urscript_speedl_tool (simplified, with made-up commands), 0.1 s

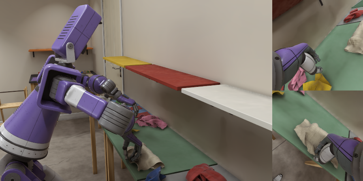R -44 584 1161, -23 97 -8, 88 24 41, 8, tips 15 36 123, 21 59 125, 4 60 125, -13 58 121. L -41 487 1482, 14 99 -2, -98 14 11, 20, tips 15 -29 125, 21 -64 125, 4 -64 125, -13 -65 122. Base. Camera 605, 0 22 98, 100 2 0

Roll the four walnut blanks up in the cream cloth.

right: speedl(in_tool([0.001, -0.006, -0.011, 0.00, 0.00, 0.00]), a=5)
right: rq_move(204)
right: set_thumb([0.000, 0.000, 0.000])
right: set_index([0.000, 0.000, 0.000])
right: set_middle([0.000, 0.000, 0.000])
right: set_ring([0.000, 0.000, 0.000])
left: speedl(in_tool([0.000, 0.000, 0.000, 0.00, 0.00, 0.00]), a=5)
left: rq_move(200)
left: set_thumb([0.000, 0.000, 0.000])
left: set_index([0.000, 0.000, 0.000])
left: set_middle([0.000, 0.000, 0.000])
left: set_ring([0.000, 0.000, 0.000])
set_base([0.000, 0.000, 0.00])
